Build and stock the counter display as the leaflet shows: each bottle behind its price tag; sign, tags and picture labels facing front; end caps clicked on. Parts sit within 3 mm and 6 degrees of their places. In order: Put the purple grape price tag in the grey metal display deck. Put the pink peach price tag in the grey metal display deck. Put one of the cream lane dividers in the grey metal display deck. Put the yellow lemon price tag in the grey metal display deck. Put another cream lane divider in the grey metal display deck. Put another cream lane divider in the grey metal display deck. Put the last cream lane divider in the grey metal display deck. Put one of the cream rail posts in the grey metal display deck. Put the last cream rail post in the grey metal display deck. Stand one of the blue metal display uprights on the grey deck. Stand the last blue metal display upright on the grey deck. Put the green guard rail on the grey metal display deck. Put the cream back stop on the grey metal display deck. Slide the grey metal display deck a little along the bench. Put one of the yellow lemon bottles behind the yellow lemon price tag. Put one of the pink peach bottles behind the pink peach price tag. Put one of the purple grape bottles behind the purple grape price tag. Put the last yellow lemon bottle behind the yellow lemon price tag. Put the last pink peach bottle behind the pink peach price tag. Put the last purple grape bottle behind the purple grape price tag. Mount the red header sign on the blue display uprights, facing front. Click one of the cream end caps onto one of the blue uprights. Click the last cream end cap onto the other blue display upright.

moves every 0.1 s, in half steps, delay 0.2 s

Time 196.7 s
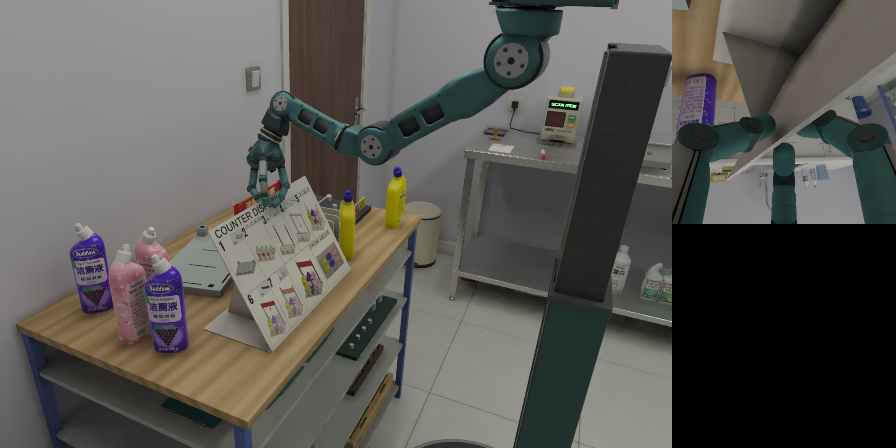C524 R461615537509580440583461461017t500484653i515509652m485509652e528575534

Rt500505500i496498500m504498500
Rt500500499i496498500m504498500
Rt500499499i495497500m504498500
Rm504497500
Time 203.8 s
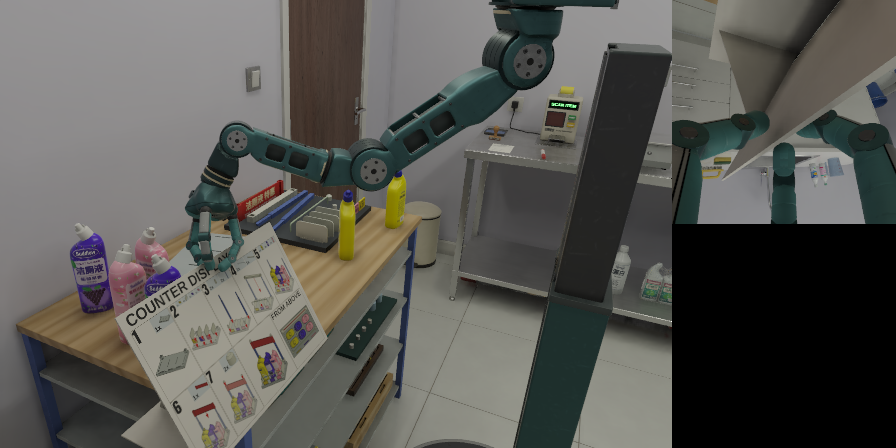C524 R447615457510580440583461461023t500477652i516509652m484509652e520576493

hold
hold
R499496503
R499486510
R496470521t500497500i502501500m497502500
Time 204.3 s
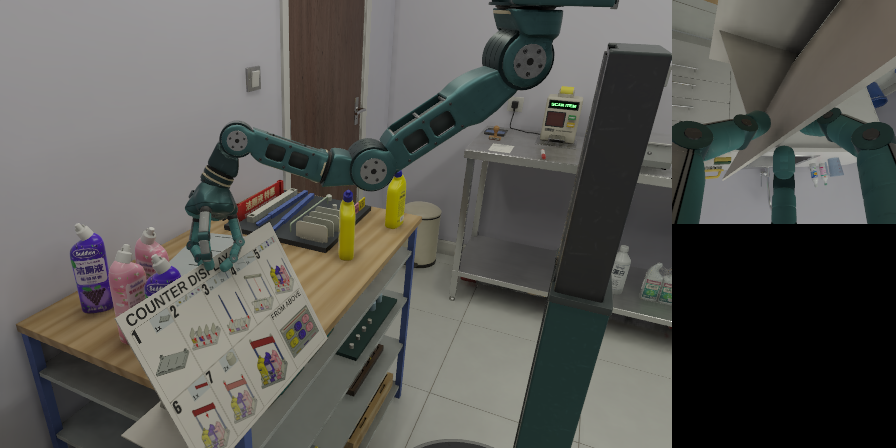C524 R447615457510580440583461461025t500479653i518511652m482510652e520576493

R495456528t500496500i504502500m496502500
R494446531
R497444520
R500448504
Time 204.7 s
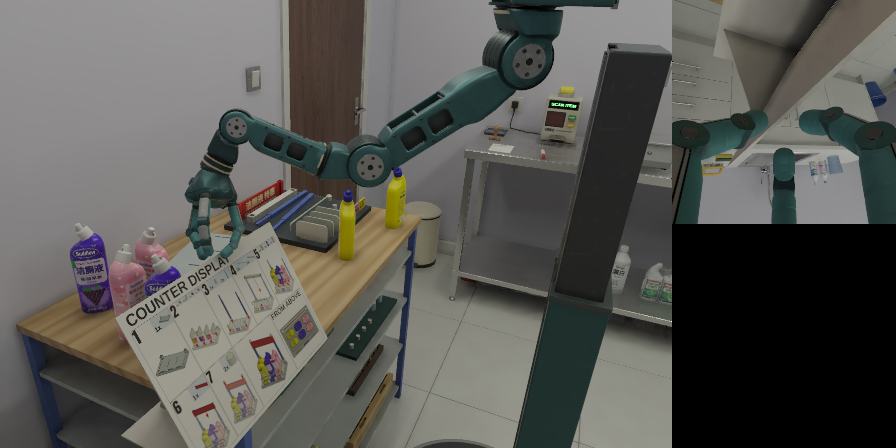C524 R446608461510580440583461461031t500476653i520512652m480512652e519574494

R501468497
hold
R500500500
hold
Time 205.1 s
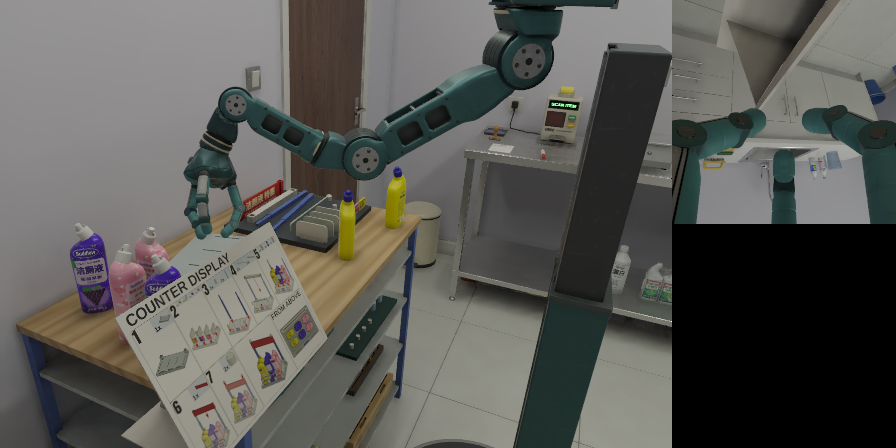C524 R446600462510580440583461461034t500475653i522513653m478512652e517571495

hold
hold
B498500497
B493500487
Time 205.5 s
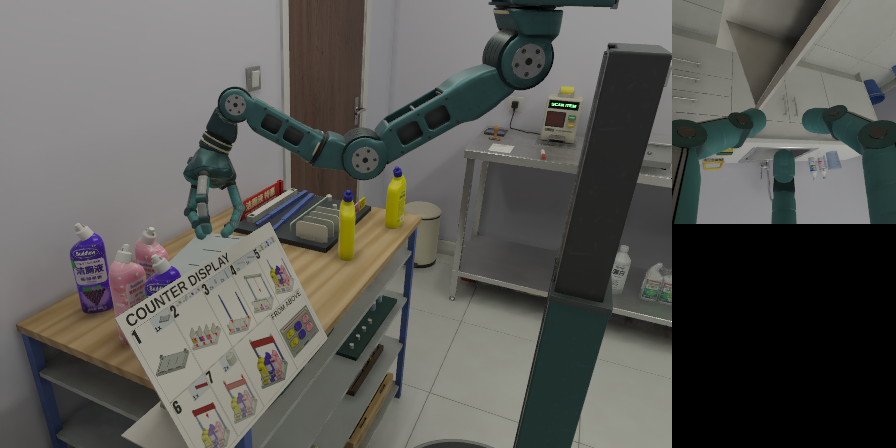C524 R446600462510580440583461461034t500475653i522513653m478512652e516571495

B485500472
R503498501 B477501454
R507496503 B470502438
B464503425
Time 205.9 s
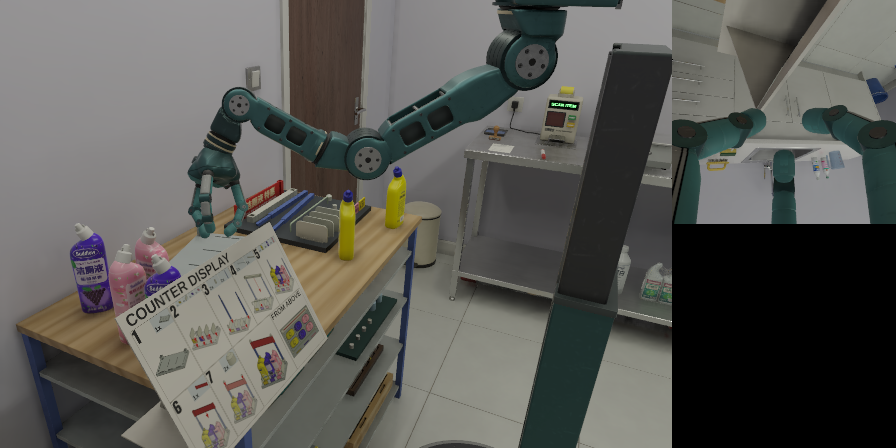C524 R448600466508580440582460458034t500475653i522513653m478513652e519571496

B460504418
R503500500500502500500 B457504414
R500500500 B457505415
B458505418
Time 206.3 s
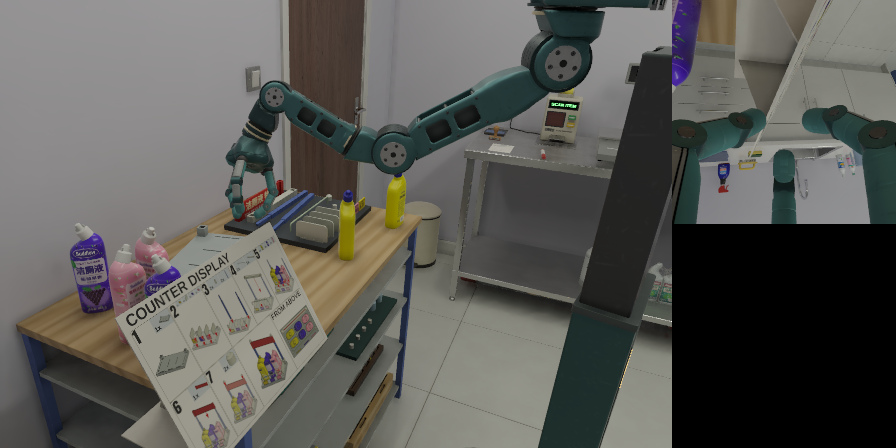C524 R460600491496580440572461443034t500475653i522513653m478513652e533571505

B461504424
R498500499 B466504436
B471503447
R496502499 B478503460
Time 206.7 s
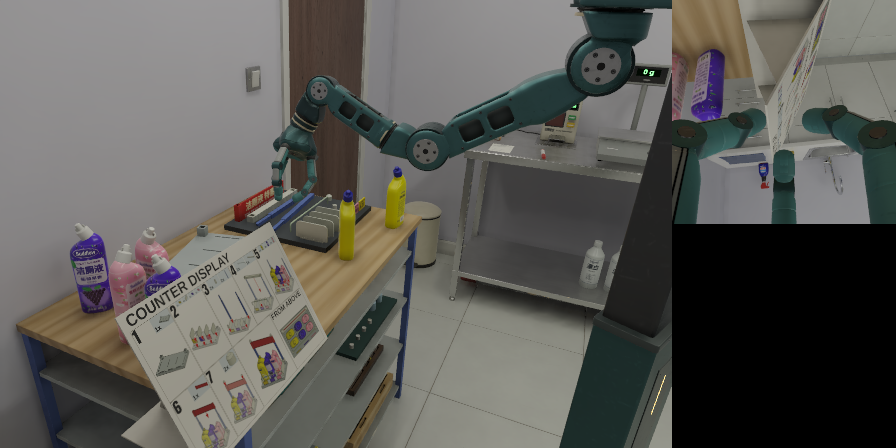C524 R475600512484580442559461430034t500475653i522513653m478513652e553571513

B486502477
R495502497 B495502490
R494504499500498500500 B504502493
B512502482
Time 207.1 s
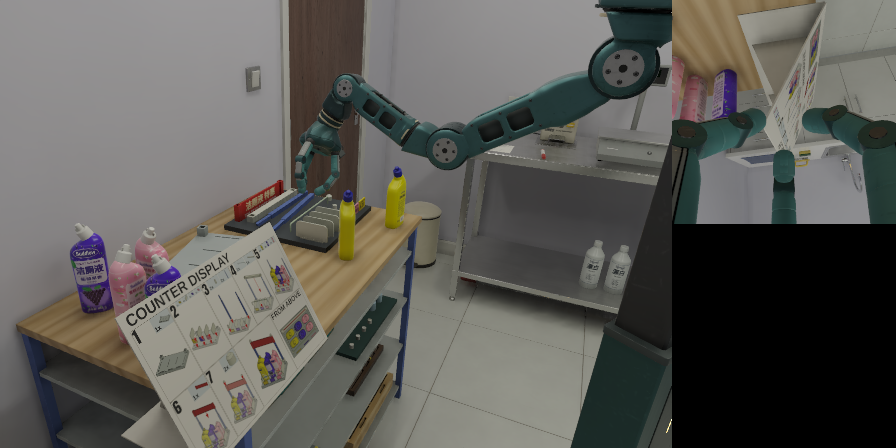C524 R487599524476580444550461423034t500475653i522513653m478512652e564571515

R497502505 B520501464
R500502509 B527501447
R504500511 B533500435
B538499425
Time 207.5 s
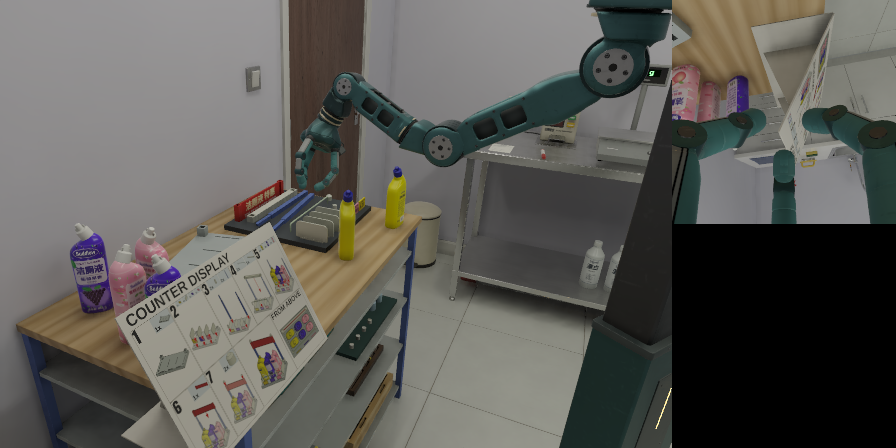C524 R487600536474580446546461420034t500475653i522513653m478513652e564571521

R502500505500502500500 B542498416
R501502504 B545497413
B545497412
B544497414
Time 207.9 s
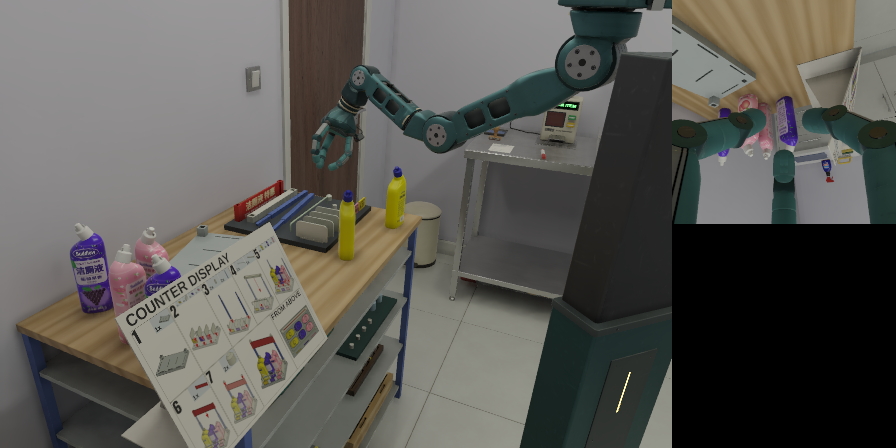C524 R496600579463580452529461413034t500475653i522513653m478513652e568571547

B542497417
B539497424
B534497434
B528498447
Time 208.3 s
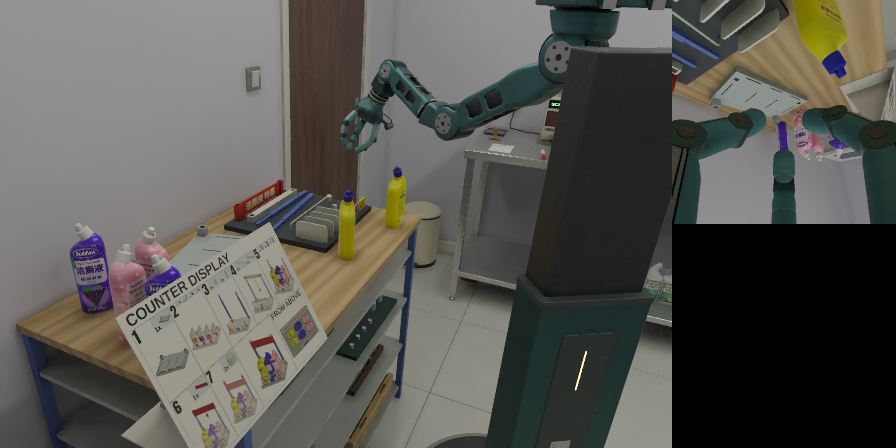C524 R513600619455580460512461409034t500475653i522513653m478513652e579571577

R498498494 B520498461
B512499477
R497496490 B505499492
R497496490 B502499507
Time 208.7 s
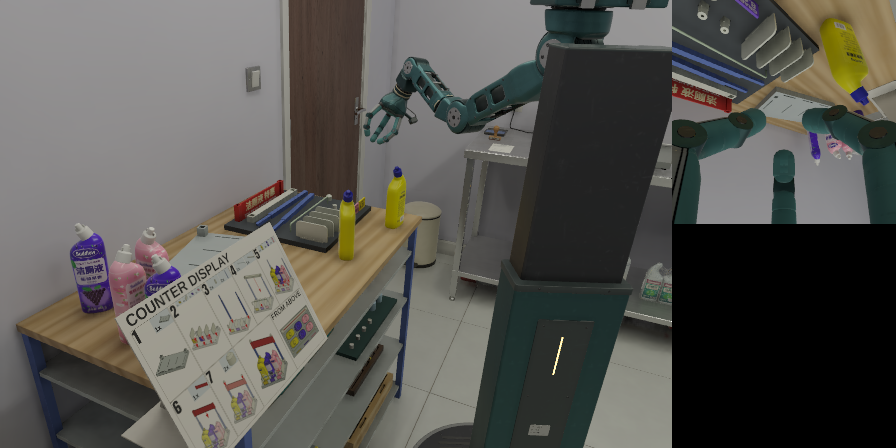C524 R532600647449580467498461408034t500475653i522513653m478513652e591571594

B504499517
R498500498500498500500 B507499527
R496502504 B510499534
B513500543
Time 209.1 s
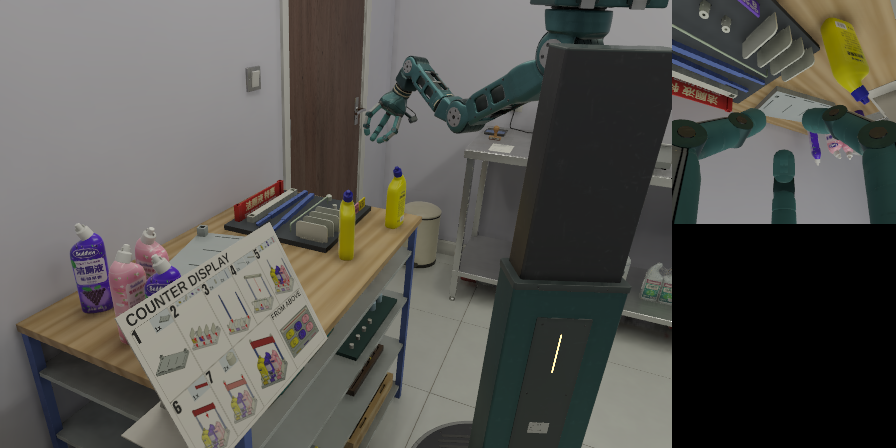C524 R531599646449580467498461408034t500475653i522513653m478513652e591571596

R498502502 B515500550
B517500557
R498500496 B519500562
B521500570
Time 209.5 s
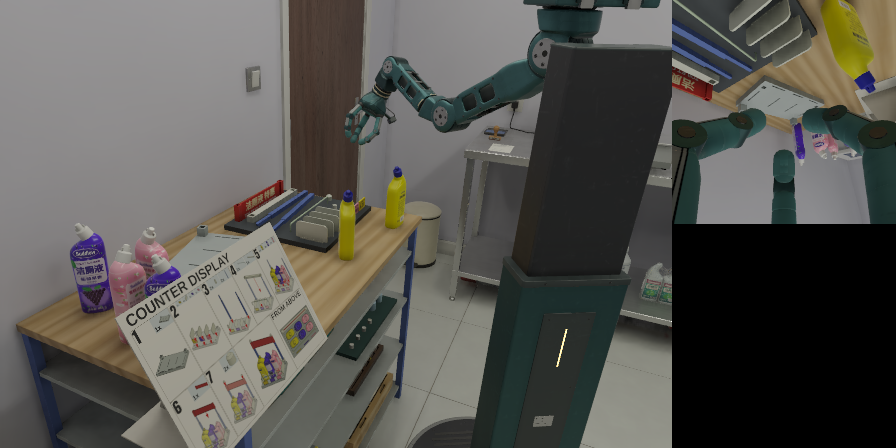C524 R517600641453580461509461408034t500475653i522513653m478513652e581571597

R498500500 B522501576
B524501581
B525501584
B526501587
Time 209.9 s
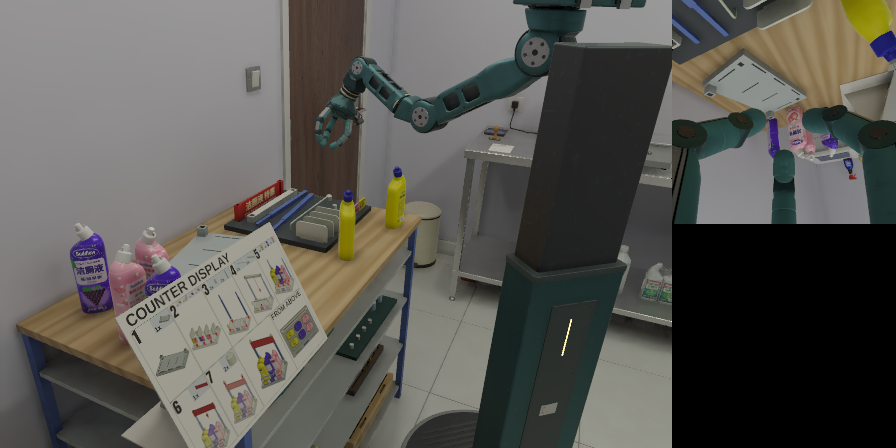C524 R491600623463580452529461413034t500475653i522513653m478513652e566571595

R499500497 B526502590
B527502592
B527502591
B526502589
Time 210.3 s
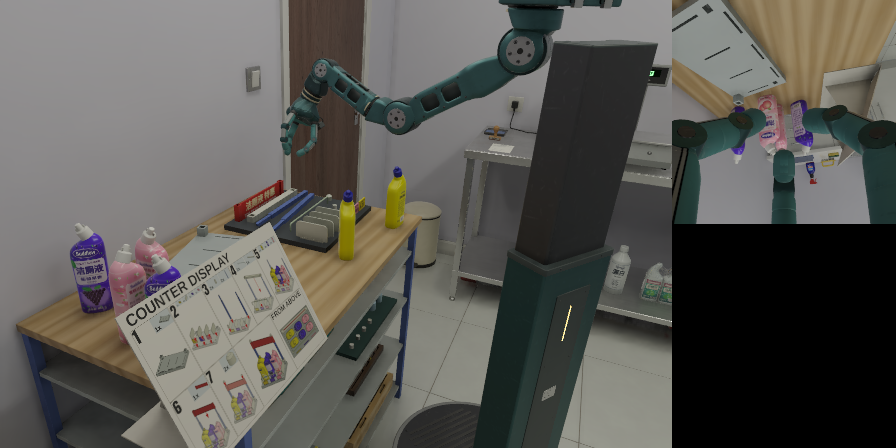C524 R467600599475580445549461422034t500475653i522513653m478513652e547571589

B526502587
B525502584
B524502580
B522502574
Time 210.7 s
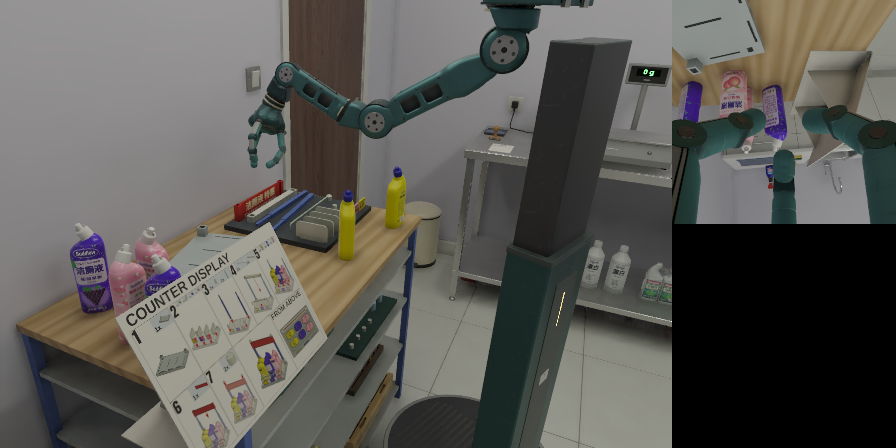C524 R450600568490580440566461436034t500475653i522513653m478513652e530571578

B520502567
R501500502 B518501560
B516501553
B514501546
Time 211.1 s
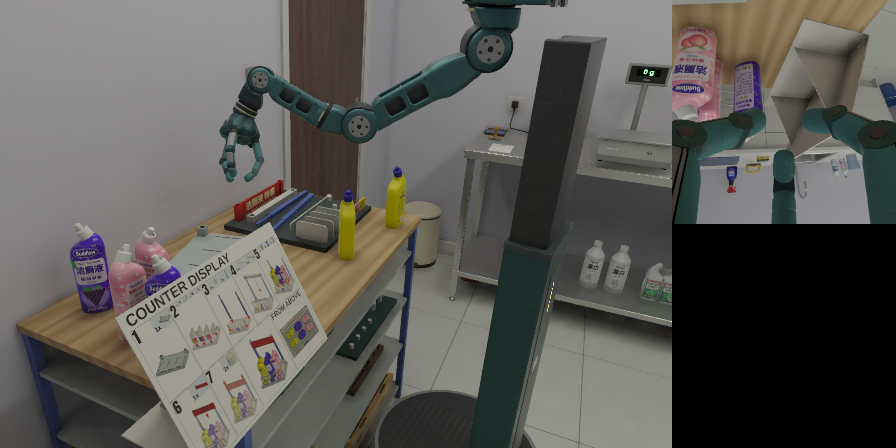C524 R442600540502580440578461451034t500475653i522513653m478513652e517571566

R501498502 B512501538
B509501528
R501498502 B506501519
B503501510
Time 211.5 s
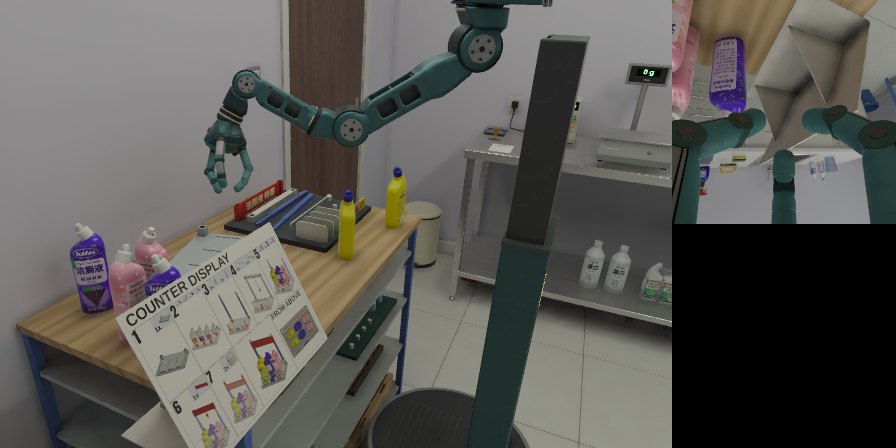C524 R440600523510580440583461461034t500475653i522513653m478513652e511571556

R502498504
hold
hold
hold
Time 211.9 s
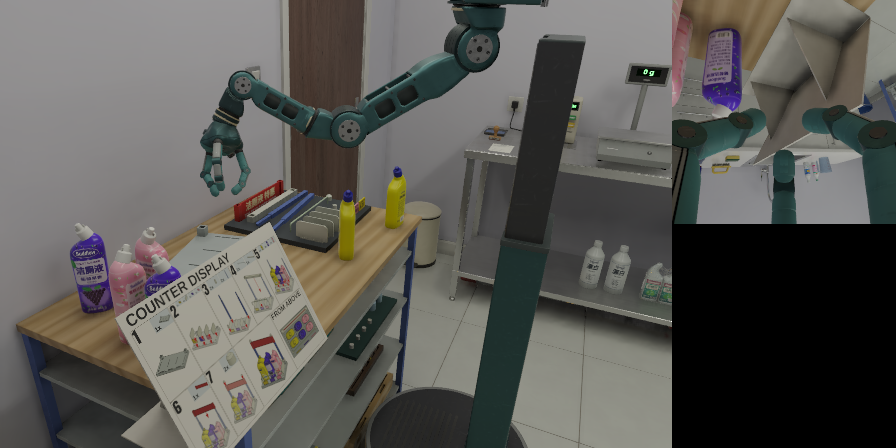C524 R440600519511580441584461463034t500475653i522513653m478513652e509571554

hold
R500518513505498502500 B500500500
R500536530512494505500
R502558546518490508500
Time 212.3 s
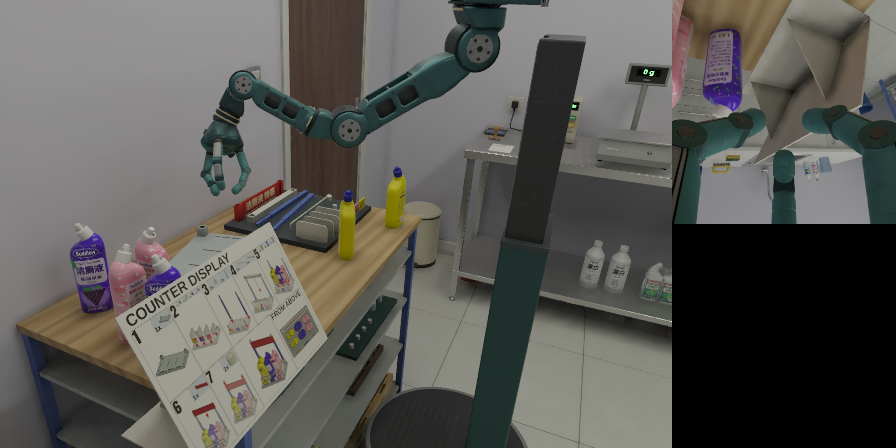C524 R439600520511580441584461463034t500475653i522513653m478513652e509571554

R502572558524488512500
R501586565528488514500
R501590570528486514500
R502592572531486515500
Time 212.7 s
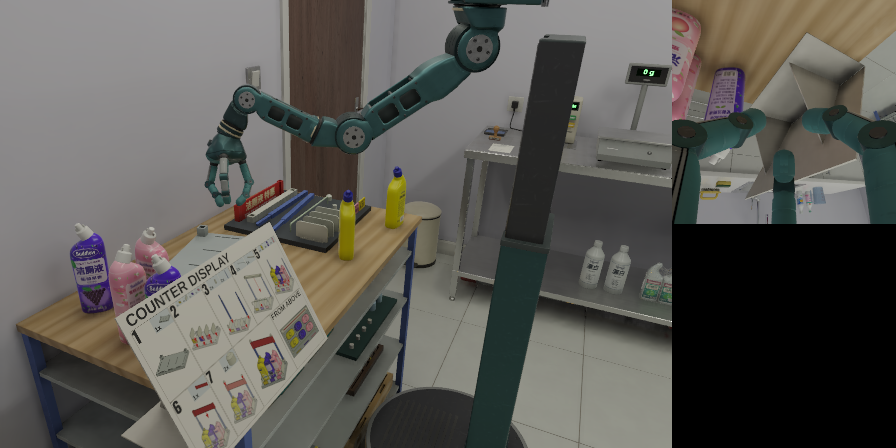C524 R440613530510588454589472465034t500475653i522513653m478513652e512575556

R504590571531486515500
R505592570529486516500
R505592570530486518500
R505594570530486518500
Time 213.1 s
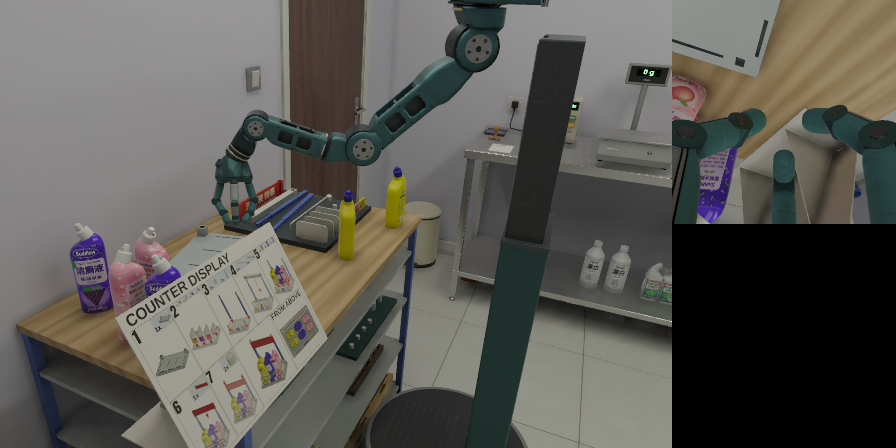C524 R440629543505596471594486469034t500475653i522513653m478513652e519583558

R505592568528488519500
R505592561525488516500
R504586550521490514500
R504572532514494509500
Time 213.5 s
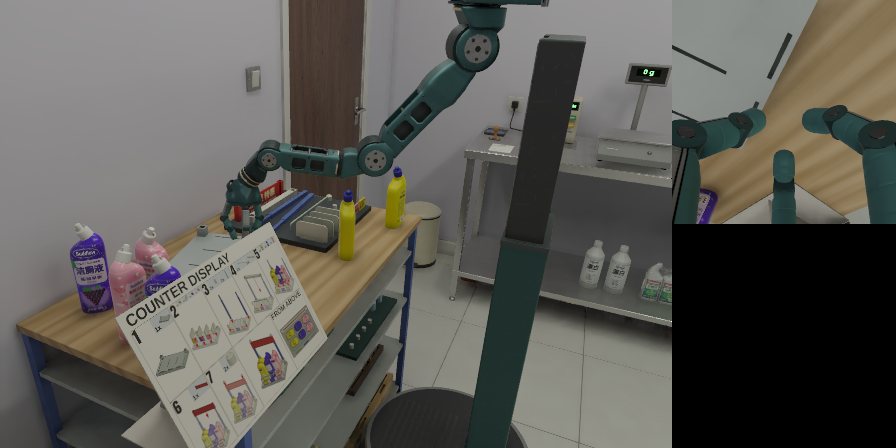C524 R441651560494600494598505479034t500475653i522513653m478513652e527591561

R502554517507498505500
R500530504
R500510500501500502500
hold
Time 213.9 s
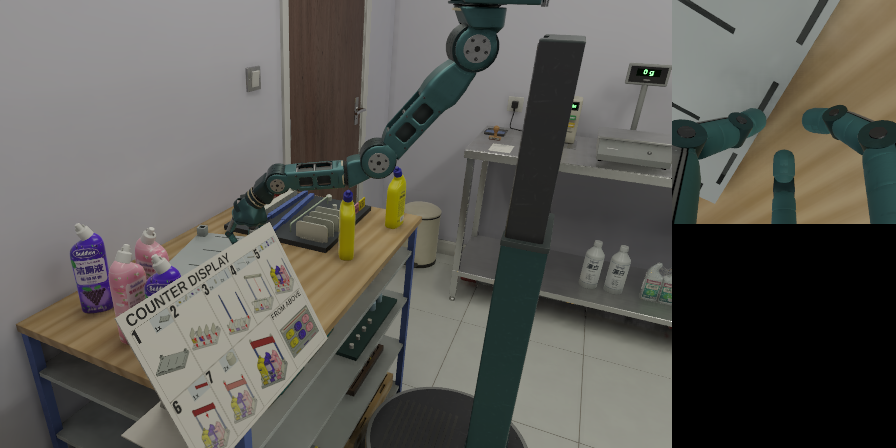C524 R442665566489599502598511483034t500475653i522513653m478513652e529593562

hold
R499510498
R496520497
R495524496
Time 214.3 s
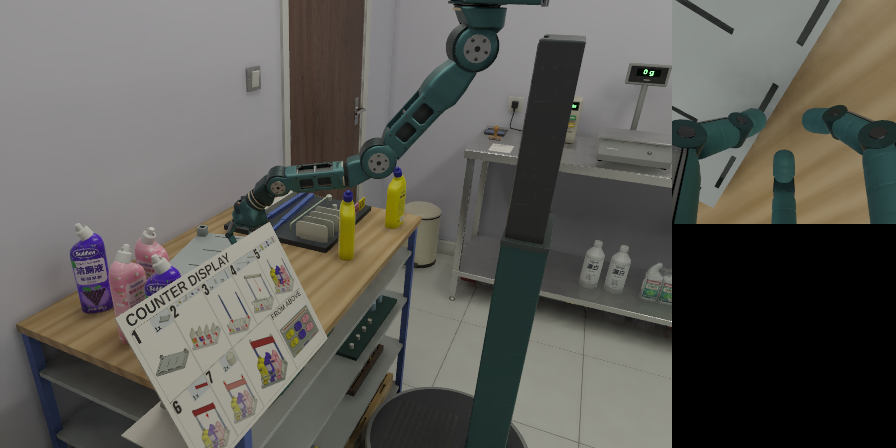C524 R441665566488599502598512484034t500475653i522513653m478513652e529593562

R495520496
R498516496
R499512498
R504512500
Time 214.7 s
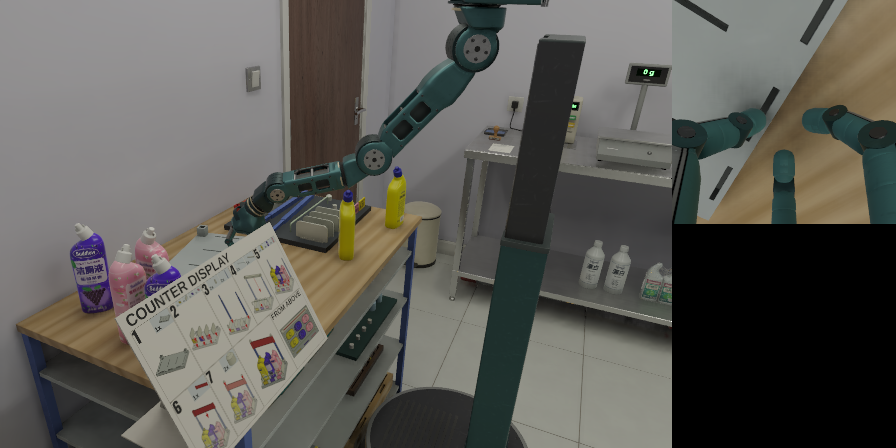C524 R441670565488599502598512484034t500475653i522513653m478513652e527590562

R507516501
R511520499t500498500
R517524498t500498501
R521526498
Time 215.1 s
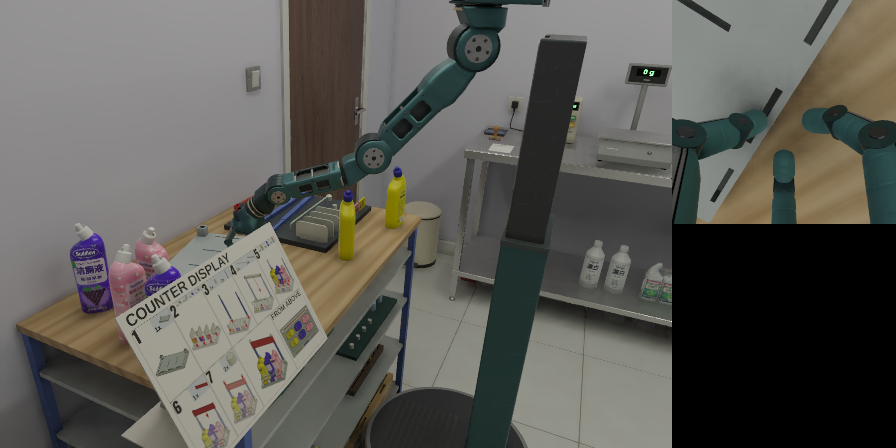C524 R440670565486599502598514484033t500476652i522513653m478513652e526590562

R526528498
R534528495
R545528494
R554528491t500506499
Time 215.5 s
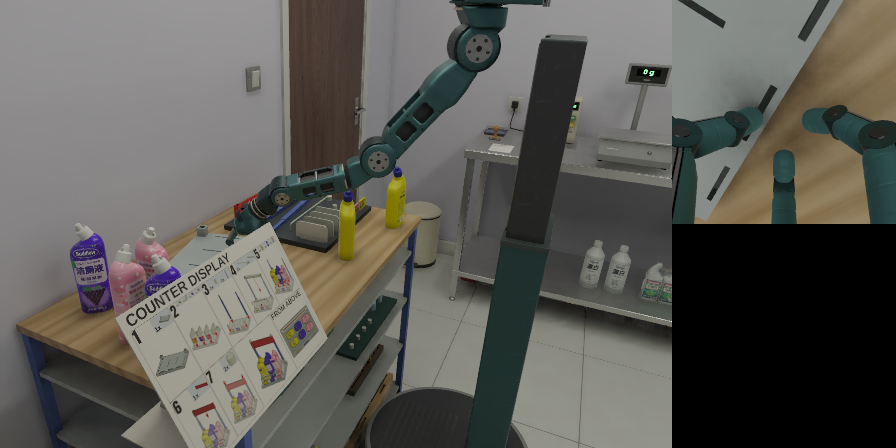C524 R442671565484599503597516484036t500471653i522513653m478513652e528592561

R559522491t500508499
R568522491t500514497
R574522490t500523495
R580522489t500533493
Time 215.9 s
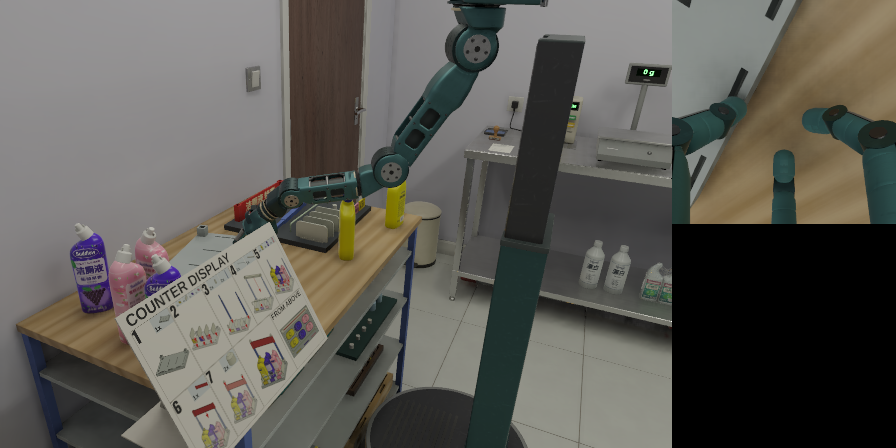C524 R448671564484599503597517484047t500455656i522513653m478513652e538598561

R586520488t500543491
R593518487t500551488
R597518487t500556484
R595520488t500559481
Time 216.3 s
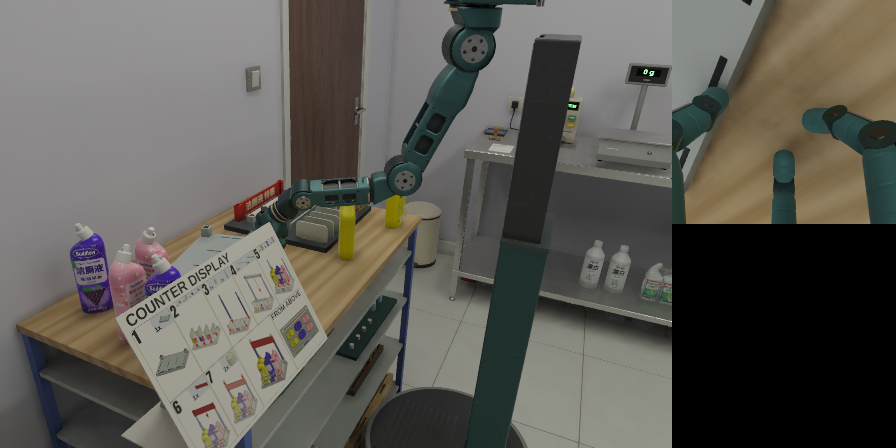C524 R456672562483599503597517484055t500443657i522513653m478513652e548603561

R592520489t500557480
R587522490
R577522491
R556518495
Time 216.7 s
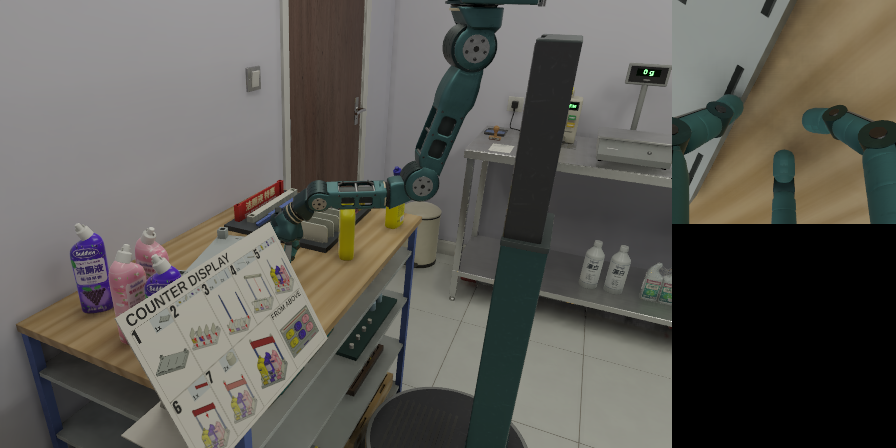C524 R466671560483598503597518484046t500456656i522513653m478513652e558607561

R535512497
R521506500
R516498500
R519490501
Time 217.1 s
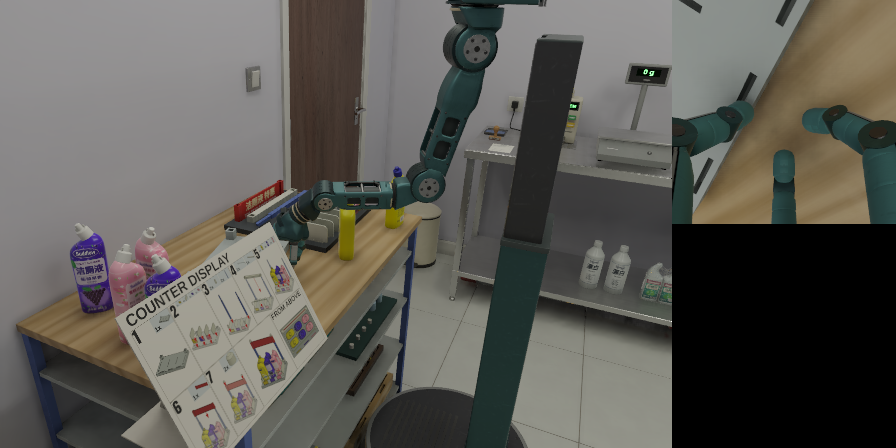C524 R469671560484599503597516484040t500466655i522513653m478513652e562608561

R521484500
R520486499t500522488
Rt500484509
Rt500475513
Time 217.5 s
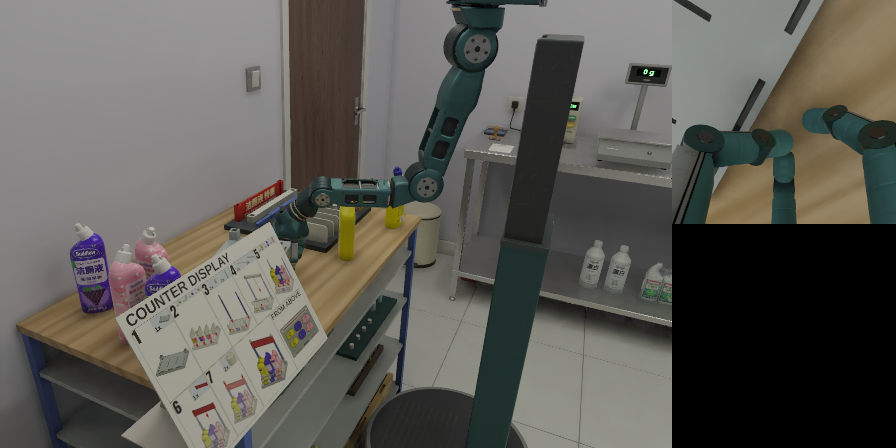C524 R471669560488599502598512484018t500501639i522513653m478513652e561607561

Rt500477511
hold
Rt500495502
R503486501t500504501i496497500m504498500
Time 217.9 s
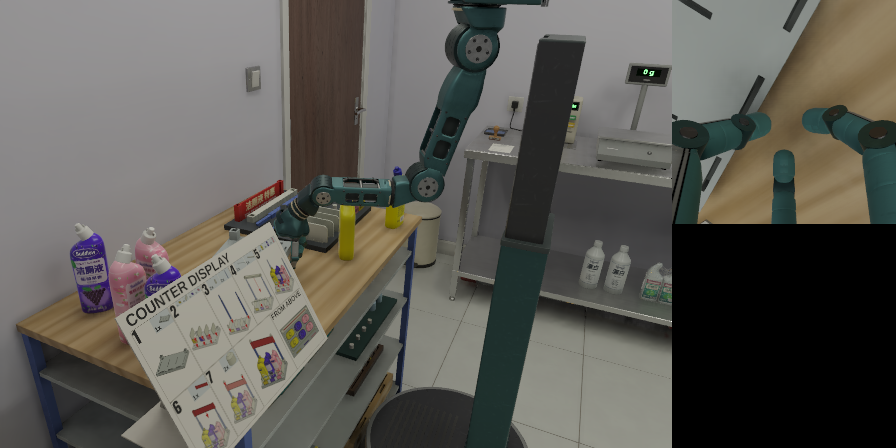C524 R470669560488599502598512483032t500478651i522513653m478513652e561607561

R503466501t500504500
R503452510500504500500t500505500i496497500
R507452526499510498500t500501500i498499500m501500500
R516458551499520498500t500507498i492496497m507496497
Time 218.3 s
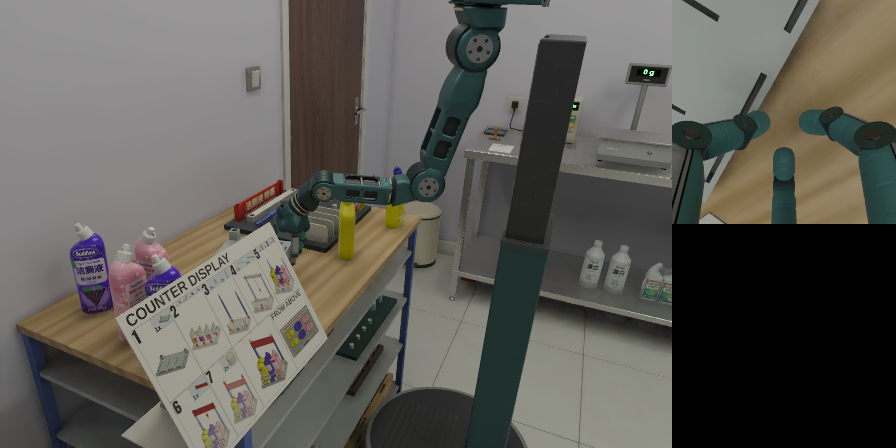C524 R471664560488599502598512483026t500479652i519511653m481511652e561607561

R526464574500530496500t500501500i498499500m501499500
R531472592500536496500t500505498i494496497m506497498
R532476598500538496500t500498501i502501501m499501502
R533480600500538496500
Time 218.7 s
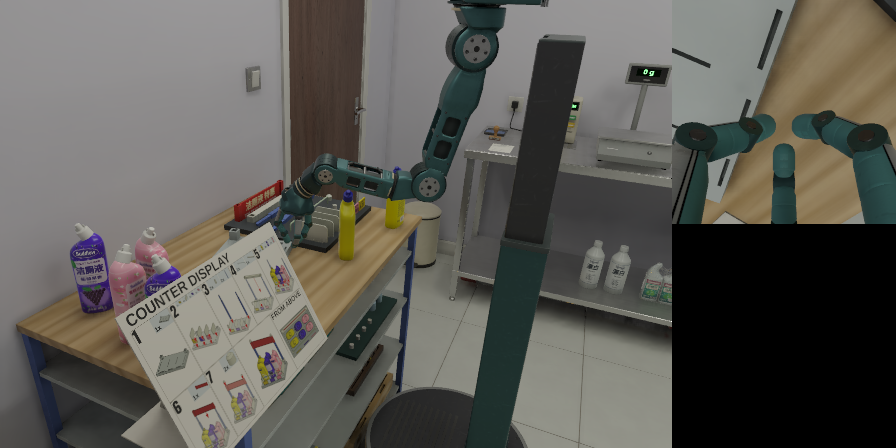C524 R475656572490599503594510467017t500483652i514508651m485509651e563608562

R533482600500540496500
R536484601500540496500
R538486600500540496500
R540486596500538496500
